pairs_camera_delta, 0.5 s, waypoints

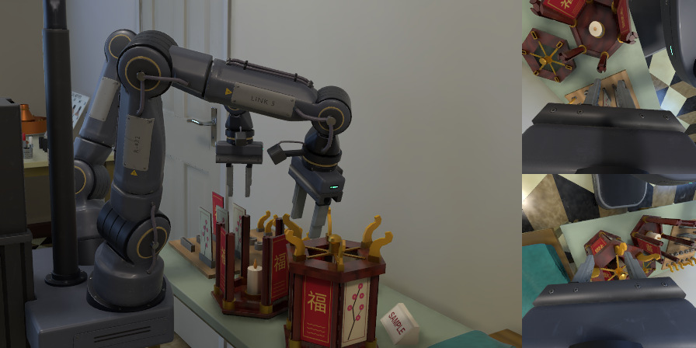R 83 88 1207, -16 87 47, -44 -48 76, 56. L -53 42 1598, -2 98 22, -100 -3 3, 30. Base. Camera 642, 2 -98 -22

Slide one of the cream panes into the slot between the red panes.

R: position x=-1 y=-1 z=+0 rotation rx=+0.0 ry=+0.0 rz=+0.1 | L: position x=-79 y=-7 z=+116 rotation rx=+1.2 ry=-29.1 rz=-6.4 | base forward=+0 left=+0 turn_left=+0.0
